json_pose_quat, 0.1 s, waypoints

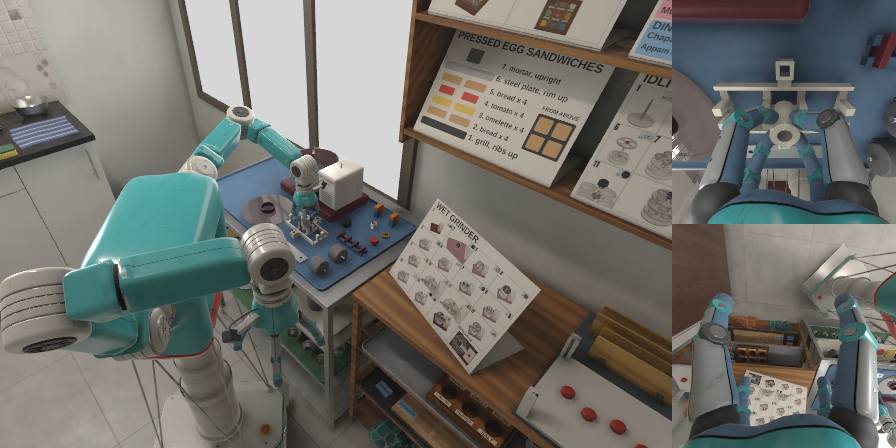R 315 -366 395, 0 0 -100, 0 100 0, 126, tips 0 -73 123, 72 0 123, 0 72 123, -72 0 123. L 358 403 72, 0 -1 -100, 99 -12 0, 24, tips 0 17 122, 17 0 122, 0 -20 123, -22 0 124. Base. Camera 384 -833 1035, 5 78 -63, 100 -7 0
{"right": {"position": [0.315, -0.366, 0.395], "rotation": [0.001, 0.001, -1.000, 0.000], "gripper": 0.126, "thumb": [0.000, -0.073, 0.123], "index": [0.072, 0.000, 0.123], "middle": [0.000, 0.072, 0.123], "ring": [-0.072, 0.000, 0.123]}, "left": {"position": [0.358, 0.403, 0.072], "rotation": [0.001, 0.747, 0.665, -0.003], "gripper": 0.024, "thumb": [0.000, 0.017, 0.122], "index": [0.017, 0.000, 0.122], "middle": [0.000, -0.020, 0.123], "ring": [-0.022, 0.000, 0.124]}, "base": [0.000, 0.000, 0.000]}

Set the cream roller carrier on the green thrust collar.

{"right": {"rotation": [0.000, 0.000, -1.000, 0.000]}, "left": {"position": [0.360, 0.412, 0.148], "rotation": [0.002, 0.747, 0.665, -0.003], "gripper": 0.009, "thumb": [0.000, -0.006, 0.108], "index": [-0.013, 0.000, 0.101], "middle": [-0.001, 0.015, 0.098], "ring": [0.015, 0.000, 0.098]}}
